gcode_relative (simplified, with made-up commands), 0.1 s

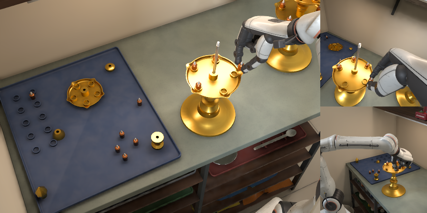R 468 -161 236, 10 28 -95, 99 -15 6, 2, tips 22 49 177, 23 80 178, 9 64 89, -14 61 79, -31 59 72. Base. Camera -40 506 1182, 46 -34 -82, -60 -80 -1

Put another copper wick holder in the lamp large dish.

G91 G1 X1.2 Y4.8 Z-2.3 A0.0 B0.0 C0.0 S0.4
